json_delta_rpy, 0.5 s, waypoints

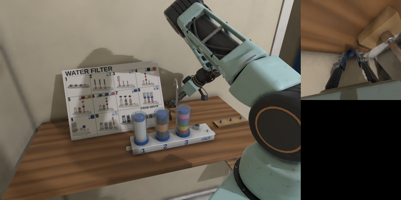R 573 -335 886, 63 12 -76, -19 98 0, 33. Base. Camera 0 335 1367, 67 -58 -47, -68 -74 -5

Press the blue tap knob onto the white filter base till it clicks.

{"arm": {"position": {"x": 0.0, "y": 0.0, "z": 0.3}, "rotation": {"roll": 0.0, "pitch": 0.0, "yaw": 0.3}, "grip": 0.10}, "base": {"forward": -0.1, "left": -0.1, "turn_left": 0.0}}
